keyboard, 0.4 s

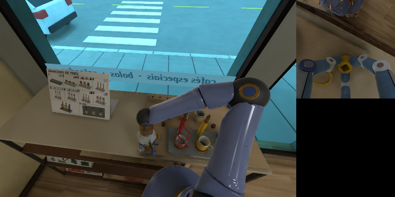R -7 654 291, 1 100 0, -99 1 17, 18, tips 0 -18 145, 14 9 144, -15 8 144. Base. Camera 698, 0 72 70, 100 0 0

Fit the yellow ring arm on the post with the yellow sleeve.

> a1 r82 x15 thumb 0 1 0 index -1 0 0 middle 1 0 -1
